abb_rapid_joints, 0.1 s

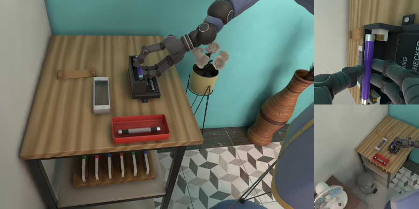R joints 97 50 -108 133 -23 -35 -74, 723 -11 88, 63 58 -52, -37 -36 -86, 9, tips 0 -15 176, 15 17 178, -15 16 178. Torso joints 554. Base. Camera 297 619 616, 34 -64 -69, -83 -55 10
MoveAbsJ [97.4,50.1,-108.4,132.8,-22.5,-35.3,-73.5], vmax, fine, tool0;
g_MoveTo 8.7;
Set_thumb [0.0,-14.8,175.7];
Set_index [15.2,16.6,177.6];
Set_middle [-15.2,16.3,177.7];
Set_torso [554.4];
Set_base [0.0,0.0,0.0];

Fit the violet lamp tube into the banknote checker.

MoveAbsJ [96.3,50.2,-109.2,132.5,-20.6,-35.8,-75.4], vmax, fine, tool0;
g_MoveTo 0.0;
Set_thumb [0.0,11.1,161.9];
Set_index [15.2,-5.1,167.8];
Set_middle [-15.2,-6.5,166.9];
